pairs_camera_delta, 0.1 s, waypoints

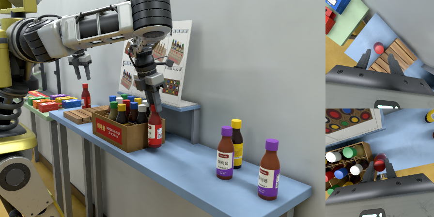R -25 -5 1025, 20 91 37, 59 19 -78, 28. L -418 -165 1591, 9 89 46, 93 9 -37, 50. Base. Camera 390, 0 -97 -23

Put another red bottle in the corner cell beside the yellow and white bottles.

R: position x=-3 y=-71 z=-16 rotation rx=-0.2 ry=+8.2 rz=+1.6 grip=-10 | L: position x=+0 y=+0 z=+0 rotation rx=+0.0 ry=-0.4 rz=-0.2 | base forward=+0 left=+0 turn_left=+0.0
